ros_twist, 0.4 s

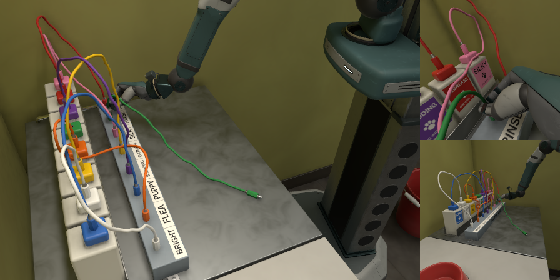R 783 -86 92, 76 45 -46, 51 -86 0, 0, tips 17 38 125, 17 49 125, 6 44 63. Base. Camera 636 862 726, -13 -76 -64, -99 16 1

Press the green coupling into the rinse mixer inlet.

twist: {linear: {x: 0.000, y: 0.001, z: -0.030}, angular: {x: 0.00, y: 0.00, z: 0.00}}
gripper: {position: 0.000}
thumb: {thumb_x: 0.000, thumb_y: 0.000, thumb_z: 0.000}
index: {index_x: 0.000, index_y: 0.000, index_z: 0.000}
middle: {middle_x: 0.000, middle_y: 0.000, middle_z: 0.000}
cmd_vel: {linear: {x: 0.000, y: 0.000}, angular: {z: 0.000}}
